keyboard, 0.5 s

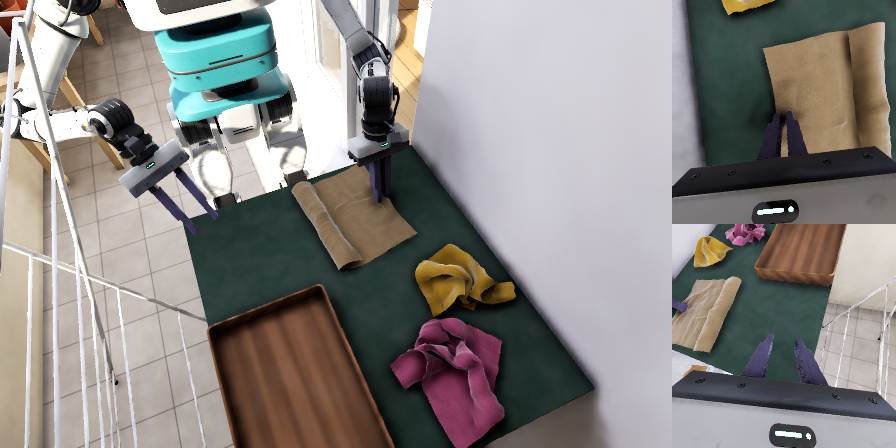R -306 701 507, 52 76 -39, -79 26 -55, 40. L 85 769 623, 8 97 -22, -89 -3 -46, 10. Base. Camera 784, -3 82 57, 100 3 0

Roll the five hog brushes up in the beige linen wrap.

L> a3 s1 x7
